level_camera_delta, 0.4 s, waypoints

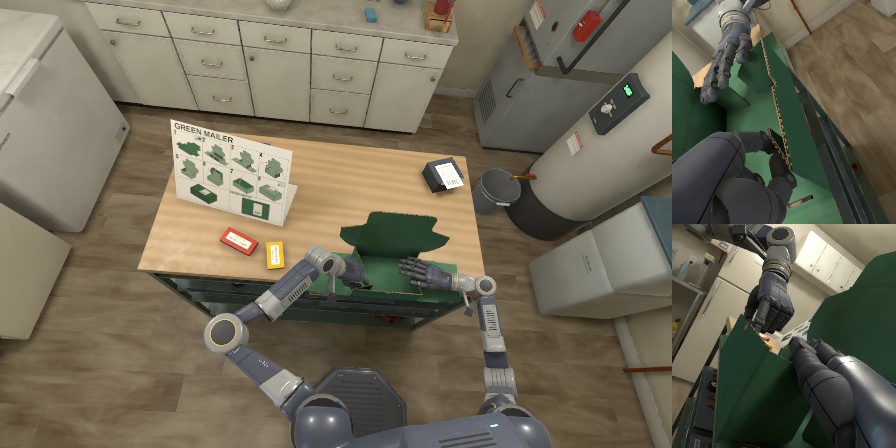R 364 1081 320, -64 77 3, -73 -62 30, 28, tips 49 106 74, 27 143 97, 4 154 102, -17 145 97, -40 123 85. L 134 1047 309, -5 100 0, -99 -5 -12, 0, tips 33 -78 94, 29 -111 121, 5 -40 64, -10 -37 59, -22 -38 54. Base. Camera 1972, 8 89 45, 100 -9 0

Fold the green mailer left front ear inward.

R500512500495501500502t502498501i500500500m500500500r500500500l497492508 L510496494500518508500t500500500i500500501m500500500r500500501l500500500 B500500500
